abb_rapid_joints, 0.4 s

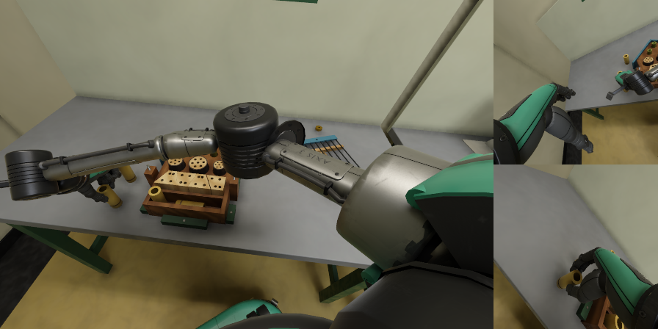R joints 82 -7 -94 68 41 -86 92, 531 131 65, 0 -4 -100, 97 -24 1, 24, tips 16 28 125, 24 66 126, 6 66 125, -10 42 59, -22 41 53. L joints 108 85 -62 117 94 -91 24, 410 331 396, 0 0 -100, -99 16 0, 96, tips 15 12 123, 21 -106 124, 4 -106 125, -13 -107 122, -28 -104 102. Torso joints 272. Base. Head -28 43. Camera 114 -38 505, 58 -34 -74, -46 -88 4
T_ROB_R: MoveAbsJ [82.1,-6.7,-93.6,67.6,40.6,-86.0,92.4], vmax, fine, tool0;
T_ROB_R: g_MoveTo 23.6;
T_ROB_R: Set_thumb [15.7,27.7,124.5];
T_ROB_R: Set_index [24.0,66.4,125.6];
T_ROB_R: Set_middle [6.4,66.1,125.1];
T_ROB_R: Set_ring [-10.0,41.9,58.5];
T_ROB_R: Set_little [-21.5,40.8,53.2];
T_ROB_L: MoveAbsJ [107.6,84.6,-62.0,116.9,94.4,-91.1,24.5], vmax, fine, tool0;
T_ROB_L: g_MoveTo 96.0;
T_ROB_L: Set_thumb [15.1,12.0,123.1];
T_ROB_L: Set_index [21.1,-105.7,124.2];
T_ROB_L: Set_middle [4.0,-106.2,125.3];
T_ROB_L: Set_ring [-12.5,-106.9,121.5];
T_ROB_L: Set_little [-28.1,-104.4,102.2];
Set_torso [272.1];
Set_base [0.0,0.0,0.0];
Set_head [-27.8,43.0];

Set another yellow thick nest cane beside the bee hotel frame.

T_ROB_R: MoveAbsJ [82.1,-6.7,-93.6,67.5,40.6,-85.9,92.4], vmax, fine, tool0;
T_ROB_R: g_MoveTo 27.2;
T_ROB_R: Set_thumb [15.3,25.1,124.8];
T_ROB_R: Set_index [23.9,67.6,125.6];
T_ROB_R: Set_middle [6.4,67.1,125.4];
T_ROB_R: Set_ring [-10.0,41.4,59.0];
T_ROB_R: Set_little [-21.7,40.8,53.7];
Set_base [0.0,-0.1,0.0];
